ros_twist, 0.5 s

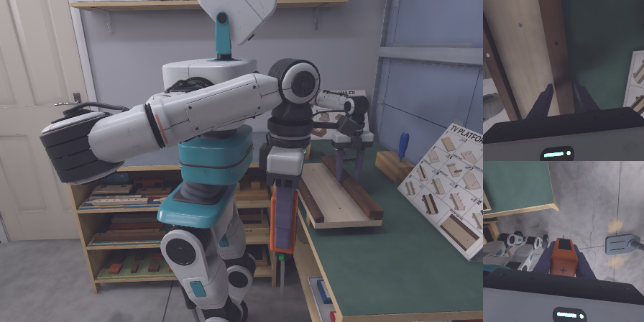R 298 -420 232, -1 0 -100, -2 -100 0, 42. L 462 178 88, 0 1 -100, 96 29 0, 54. Base. Camera 338 -871 542, -23 90 -36, 97 24 -2

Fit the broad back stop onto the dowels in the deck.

right_twist: {linear: {x: 0.000, y: 0.000, z: 0.000}, angular: {x: 0.00, y: 0.00, z: 0.00}}
right_gripper: {position: 0.032}
left_twist: {linear: {x: 0.048, y: -0.161, z: 0.048}, angular: {x: -0.01, y: 0.00, z: 0.00}}
left_gripper: {position: 0.020}
cmd_vel: {linear: {x: 0.000, y: 0.000}, angular: {z: 0.000}}
